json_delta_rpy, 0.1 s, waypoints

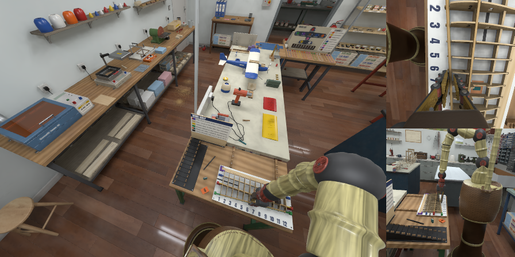R 402 13 47, 0 0 -100, 93 37 0, 16. Base. Camera 40 236 1040, 51 36 -78, 58 -82 0

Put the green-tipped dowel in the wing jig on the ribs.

{"arm": {"position": {"x": -1.2, "y": 2.6, "z": 16.5}, "rotation": {"roll": 0.1, "pitch": 0.0, "yaw": 0.0}}, "base": {"forward": 0.3, "left": 0.9, "turn_left": 0.0}}
